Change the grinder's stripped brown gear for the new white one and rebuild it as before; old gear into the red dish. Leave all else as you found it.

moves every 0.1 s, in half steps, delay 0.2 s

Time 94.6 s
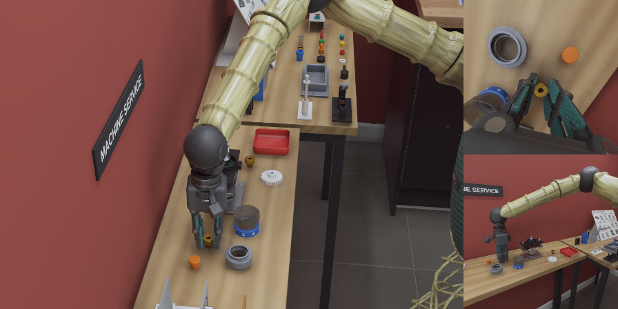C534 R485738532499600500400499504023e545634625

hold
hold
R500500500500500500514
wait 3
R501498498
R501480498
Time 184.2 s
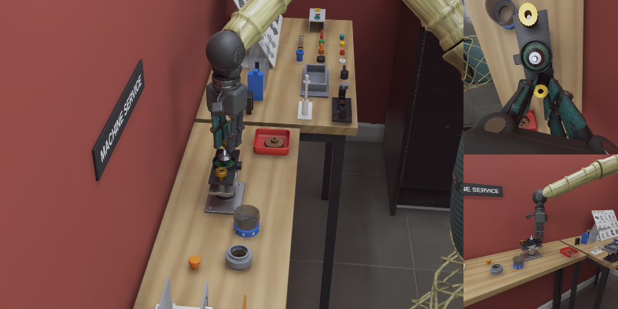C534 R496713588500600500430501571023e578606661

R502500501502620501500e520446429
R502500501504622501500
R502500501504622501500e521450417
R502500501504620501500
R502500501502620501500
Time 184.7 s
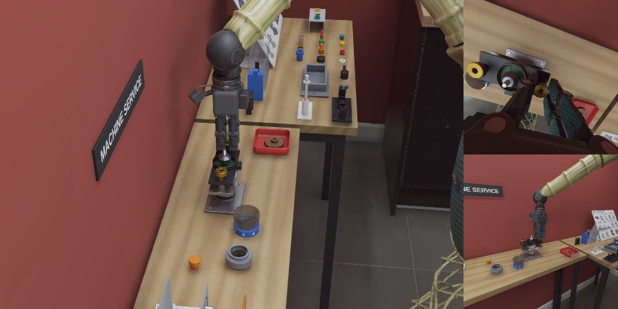C534 R496713588500600499532501595023e583592643

R501500502504620501500e522460398
R501500502504622501500
R501498502502620501500e518474395
R501498502502584501500
R501498502504536501510
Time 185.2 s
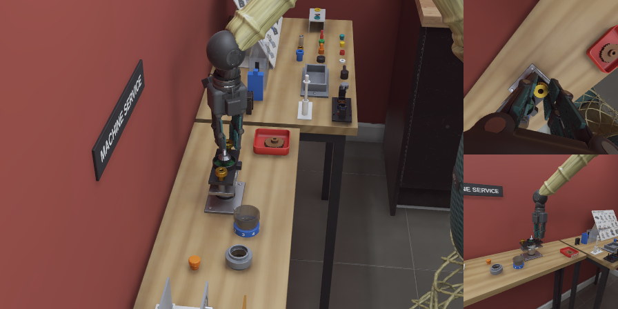C534 R496713588500600499599500512023e588583617

R501498502502474499500
R502498501501416498500e487514569
R500500500501386498500e481526599
R499502502500380500500
R499500498498380499500
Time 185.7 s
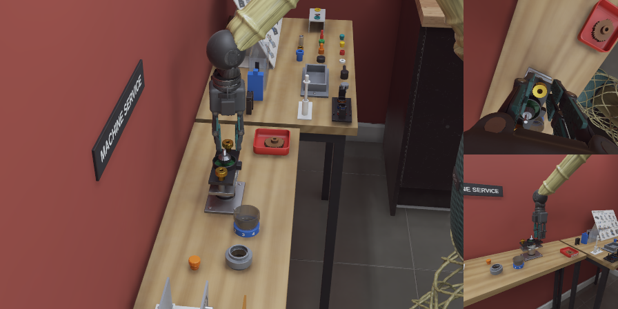C534 R497713588500600500597500525033e587585625

R501498496501380498500e477542593
R501500498501380498500
R500502500499380498500
R501500498499380498500e479554577
R501498498498380499500
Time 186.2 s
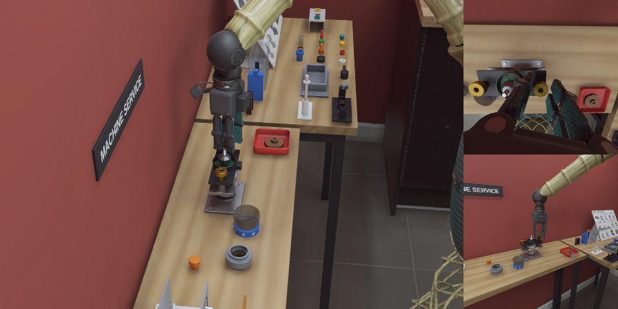C534 R497713588500600500519500598033e582596649

R500500500498382499500e481554563
R501500498501384498500
R499500496501386498500e479552548
R499500496499386498500
R500500500499388498500e484550541
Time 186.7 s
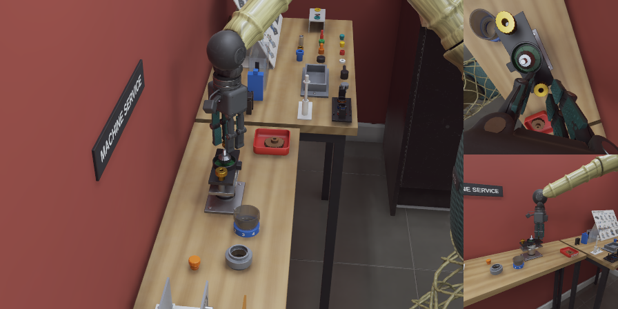C534 R497712588500600500421500561033e577610665

R502500501500390500500
R501498498500390500500e487544532
R501498496499390498500
R501500498499392498500e487544525
R500500500501392498500
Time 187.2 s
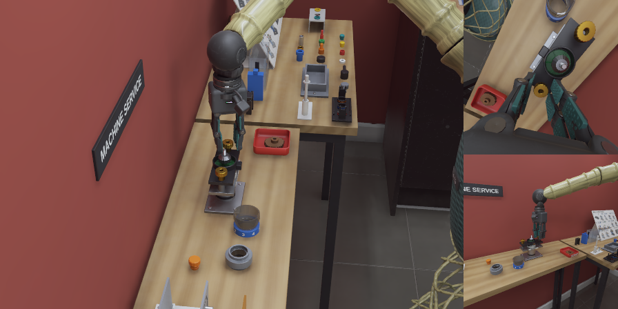C534 R497712588500600500407500463033e573622674

R501500498501390498500e488540522
R501498498498390499500
R501500498498394499500e491536518
R500500500500424500500
R501500498500468500486
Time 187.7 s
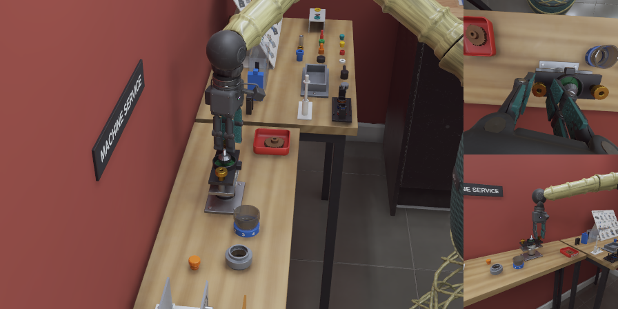C534 R497712588500600500483500402033e570632680

R501500498500526500500
R500500500500576500500e505478489
R501500496500602500500
R501500496500610500500e509466482
R501500496501612502500
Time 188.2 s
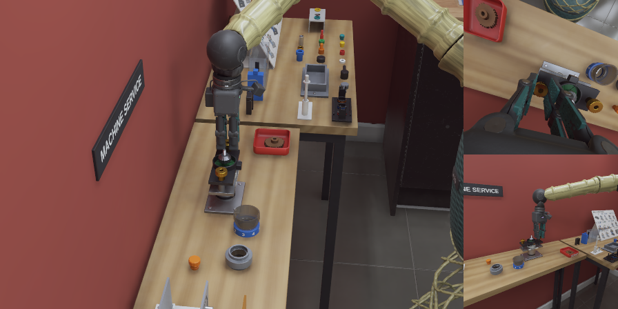C534 R496712588500600500471500404024e571629679

R501500496501612502500e511460476
R501500498502610501500
R501500498500610500500e511460474
R501500498499610502500
R501500498501612502500e513454466
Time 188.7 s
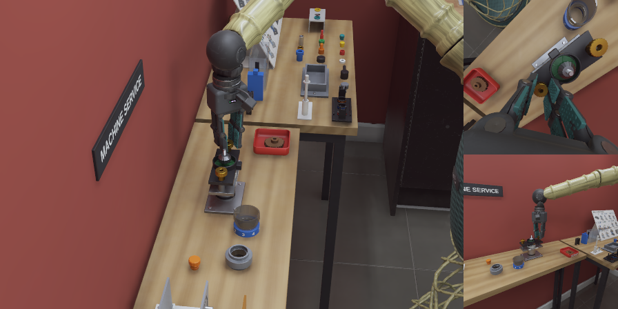C534 R496712588500600500403500474024e574619672

R502500499502614501500
R502500499502614501500e516450457
R502500499502614501500
R502500499502616501500e519448445
R502500501502620501500
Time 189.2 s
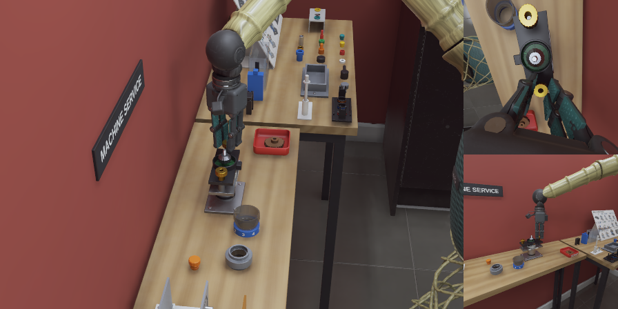C534 R496712588500600499430500571024e578606662

R502500501502620501500e520446433
R502500501504620501500
R502500501504620501500e522450419
R502500501502622501500
R502500501502622501500e521456408
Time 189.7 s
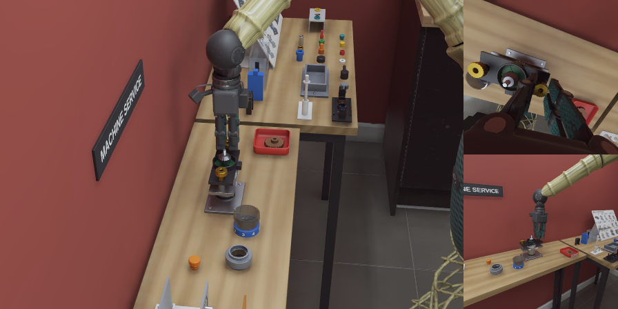C534 R496712588500600499532501595024e583592644

R502498501502620501500
R501498502504620501500e522464396
R501498502504618501500
R501498502502584501500
R501498502502538501500
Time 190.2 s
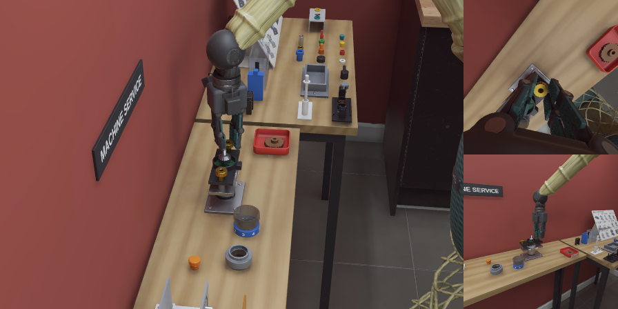C534 R496713588500600499599500512024e588583619

hold
hold
R500500500500500500500
hold
hold
hold
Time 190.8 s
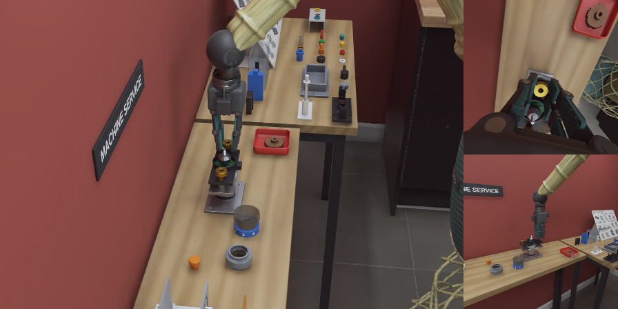C534 R496713588500600499599500484024e589582614

R500500500500500500500
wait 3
R502498501502448499510
R501498502502398499509e485518583
R501500502499378498500
R499500502499378498500
R499500498498380499500e478540596
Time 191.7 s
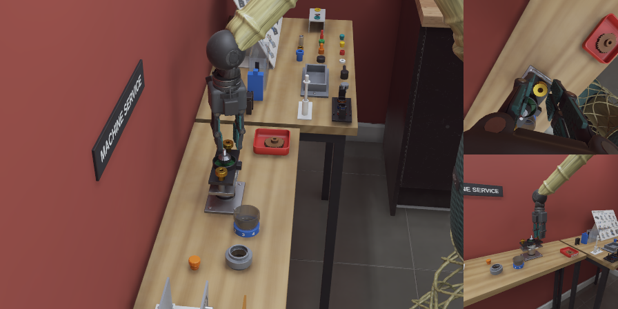C534 R497712588500600500591500542033e587585628

R501498496498380499500
R502500501499380498500e478550587
R500502500501380498500
R499502498500380500500e478554573
R501500496499382498500
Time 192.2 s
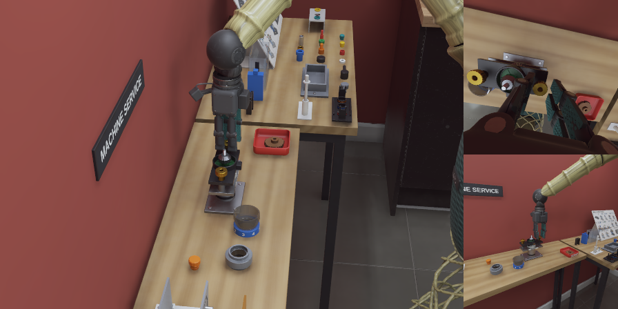C534 R496712588500600500501500600033e581597651

R501500498499384498500e479556561
R501500498499384498500
R501500498500386500500e483552547
R501498498500386500500
R501500498499388498500e484548537
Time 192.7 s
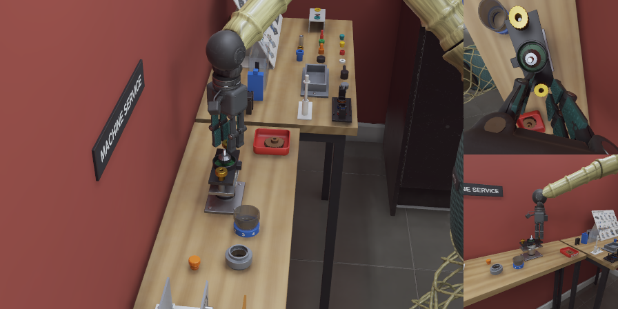C534 R497712588500600500412500547033e576611666

R501500498499390498500
R498502499501390498500e485544531
R501500498500390500500
R501500498499392498500e489542526
R501500498499392498500
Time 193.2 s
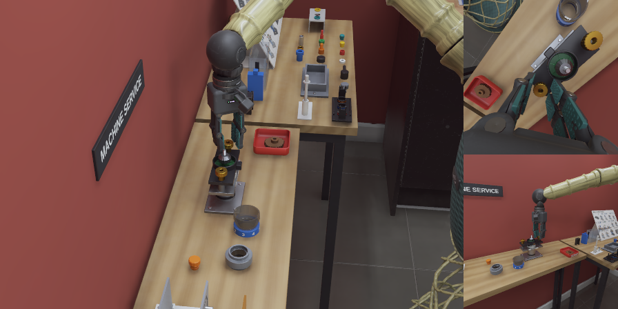C534 R496712588500600500414500448033e573623675

R500500500500392500500e488540520
R501500498500394500500
R501500498501400498500e490534514
R501498498501434498500
R500500500500480500487
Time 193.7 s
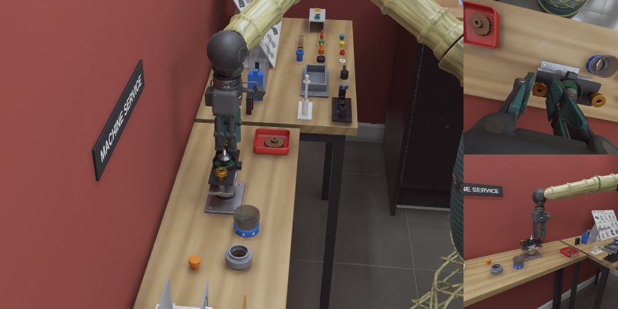C534 R497712588500600500496500400033e570633680

R500500500499534502500
R501500498500580500500e505476489
R501500496500602500500
R501500496499608502500e511464482
R501500496499610502495
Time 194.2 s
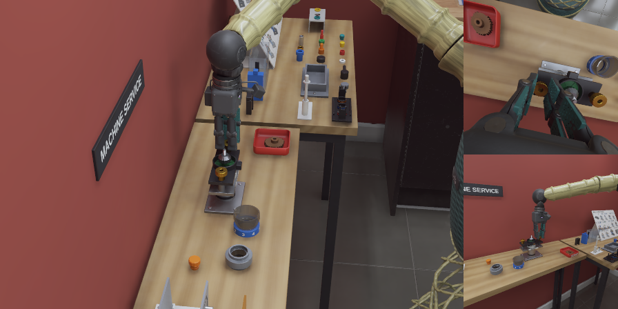C534 R496712588500600500460500408024e571630679

R501500496500612500500e510462478
R501500496502612501500
R501500496502610501500e512458472
R501500498501610502500
R501500498499612502500e515456469
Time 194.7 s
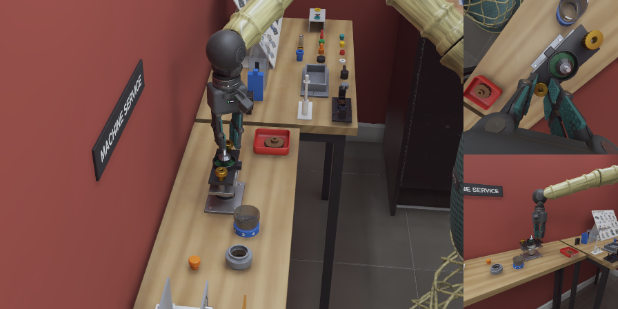C534 R496712588500600500401500486024e574619672

R501500498501614502500
R501500498502616501500e516452459
R502500499502616501500
R502500499501616502500e518448449
R502500501501618502500
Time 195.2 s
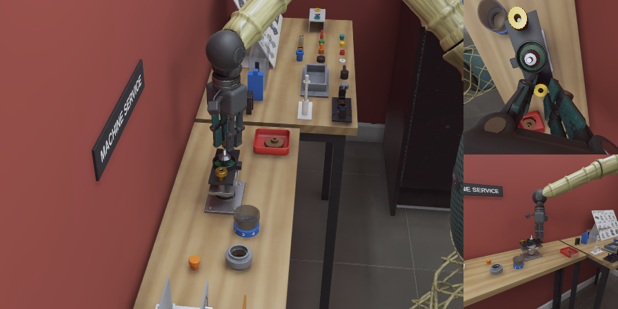C534 R496712588500600500440500580023e578606662

R502500501502620501500e520446433
R502500501502620501500
R502500501502622501500e522448419
R502498501502622501500
R502498501504620501500e522456406
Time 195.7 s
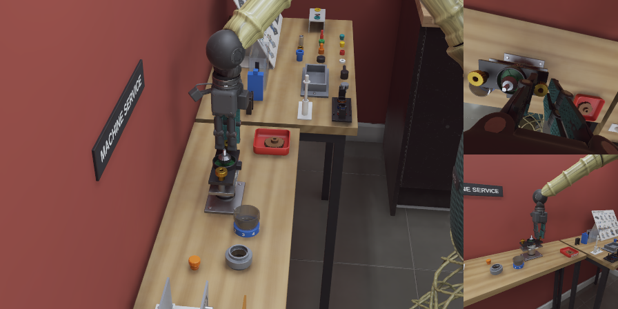C534 R496712588500600499545501589023e583593644

R501498502504620501500
R501498502502620501500
R501498502502616501500e520470398
R501498502504580501500
R501498502504530499510
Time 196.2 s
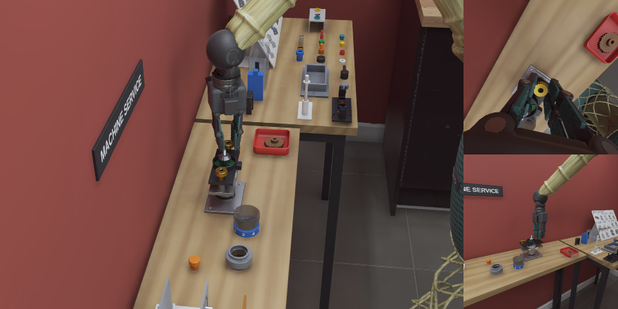C534 R496713588500600498600500499023e588583620

R501498502502466499500e495506528
R501498502501412498500
R499500502499386498500e482528597
R501500498499380498500
R501500496500378500500e478540596
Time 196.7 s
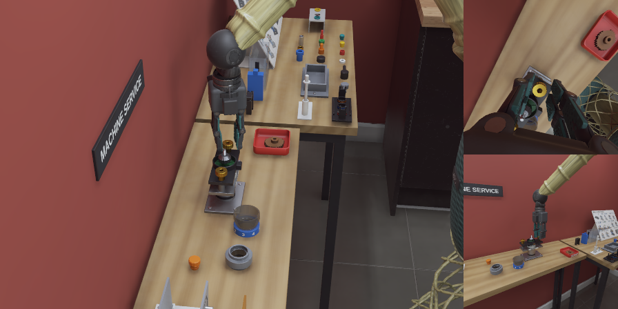C534 R497712588500600500593500537034e587585628

R501500498500380500500
R500502500499380498500e477550585
R499502498499380498500
R499500498499380498500e478554573
R501498498501380498500
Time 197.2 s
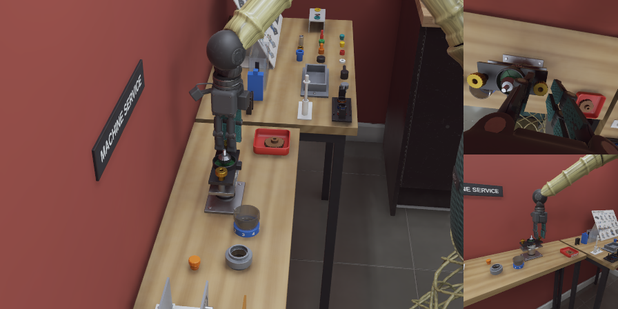C534 R496712588500600500506500600034e581597651

R500500500500382500500e481554561
R501500498498384499500
R501500498499388498500e482554549
R501500498501390498500
R501502498501392498500e484546535
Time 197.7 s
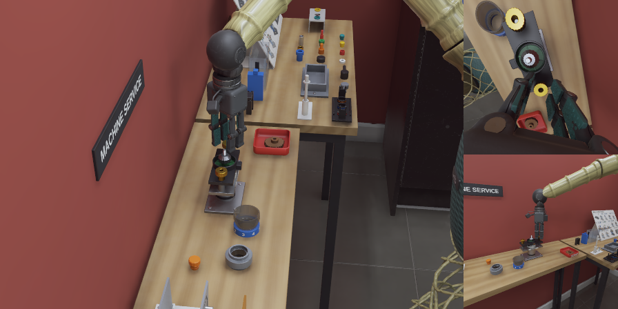C534 R496712588500600500414500551034e576612667

R501500498499392498500
R500500500499390498500e487546532
R501500498500390500500
R501500498500392500500e487540523
R501500498501392498500
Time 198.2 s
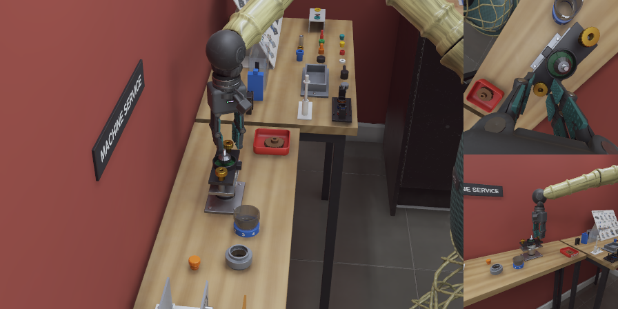C534 R496712588500600500411500454034e573623675

R501500498499390498500e488540520
R501500498499392498500
R500500500500396500500e489536516
R501498498500424500500
R501500498501464498500
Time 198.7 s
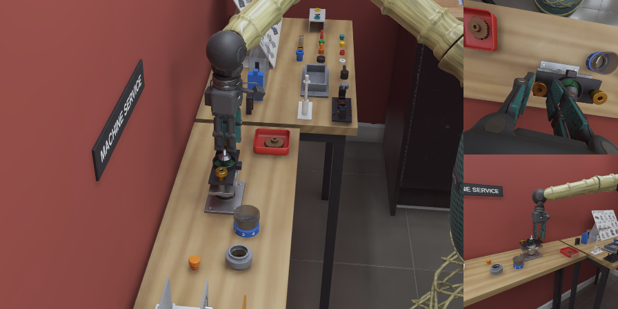C534 R496712588500600500491500400034e570633680

hold
R501500498
hold
hold
R500500500499508502486
R500500500499546502500e505490497
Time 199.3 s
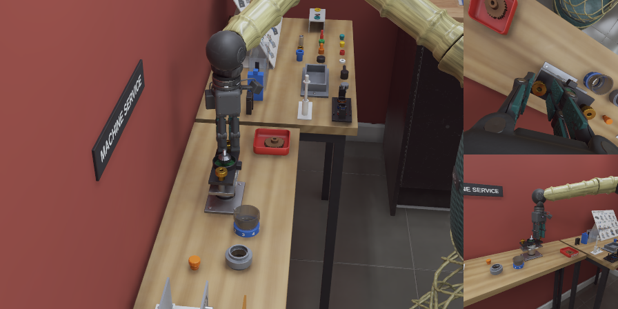C534 R496712588500600500507500400034e569634680

R502500501500586500500
R501500496500604500500e509466484
R501500496499608502500
R501500496501610502495e510464480
R501500496502610501500
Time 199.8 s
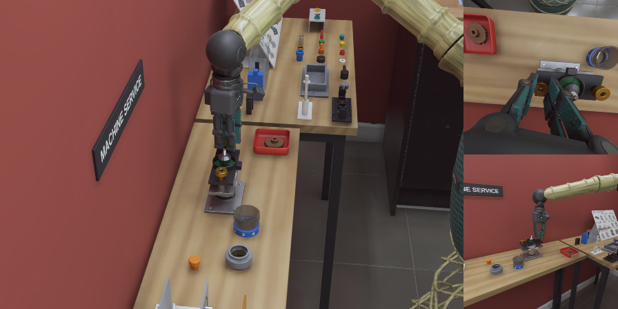C534 R496712588500600500447500415023e572628678

R501500496500596500500
R501500496500568500500e506476485
R501498496500546500500
R501498498500538500500
R501498498500536500500
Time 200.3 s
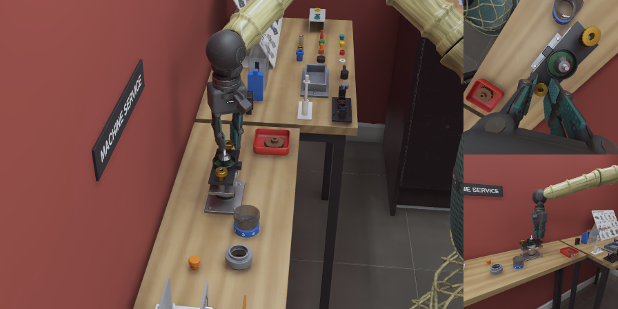C534 R496712588500600500402500480023e574620673

R501500496499536502500e504488493
R501500496499538502500
R501500498500560500500
R501500498502588501500e512464472
R501500498502606501500
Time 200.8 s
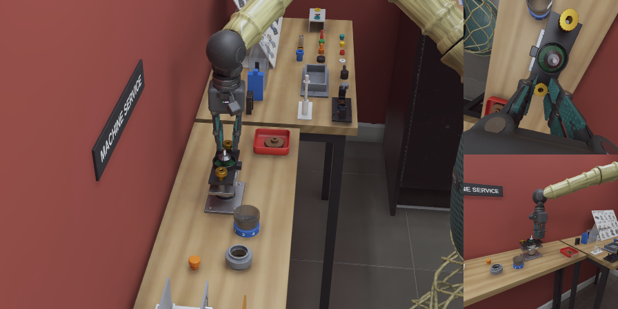C534 R496712588500600500401500517023e575615670

R502500499501612502500e516452457
R502498499501598502500
R502498499502568501500
R502498501502546501500
R500498500500540500500e505484483
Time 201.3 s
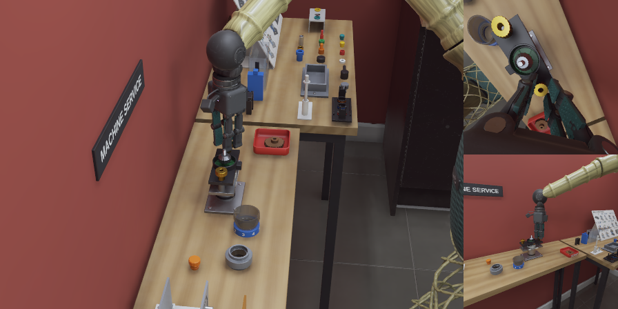C534 R496712588500600500453500588023e579604660

R502498501500538500500
R502498501502538501500
R502498501502554501500e508478469
R502498501502586501500
R502498501502596501500e516460440
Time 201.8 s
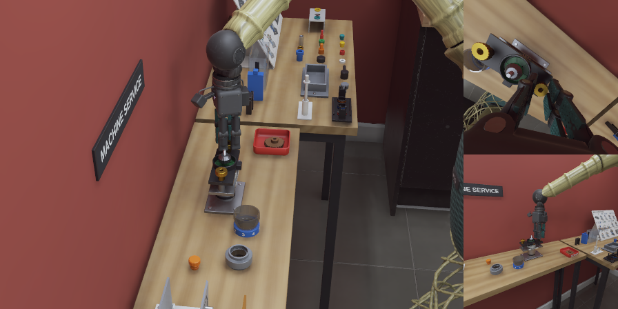C534 R496712588500600500490500599023e580599654

R502498501502576501500
R502498501502556501500
R501498502502550501500
R501498502502548501500e510482465
R500500500500496500500
